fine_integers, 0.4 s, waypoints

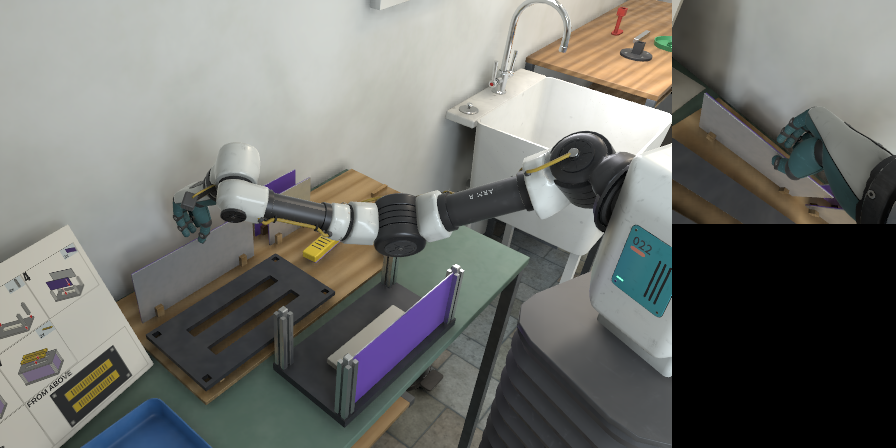R 543 -619 1014, 3 -5 -100, 47 -88 6, 21, tips 15 29 125, 21 65 126, 4 64 125, -13 65 122, -27 67 109. Base. Camera 757 325 1742, -40 -70 -60, -88 47 4
54328,-61863,101438,29939,7498,201,2057,1518,2883,12452,2107,6469,12589,379,6411,12524,-1253,6470,12171,-2714,6660,10881,0,0,0

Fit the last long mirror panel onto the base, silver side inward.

54312,-61843,98034,29940,7500,221,2057,1516,2893,12452,2109,6463,12590,376,6427,12531,-1215,6498,12167,-2783,6720,10961,20,-5,1
